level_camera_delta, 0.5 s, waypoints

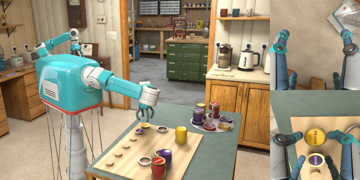R 48 727 1543, 0 100 0, 31 0 -95, 69, tips 0 -41 123, 41 0 123, 0 41 123, -41 0 123. L -500 446 2117, 0 100 0, 71 0 -71, 126, tips 0 73 123, 73 0 123, 0 -73 123, -73 0 123. Base. Camera 1645, -1 33 95, 100 3 0

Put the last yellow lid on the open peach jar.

R503543500500500500489t500506500i494500500m500494500r506500500 L500500500 B500500500
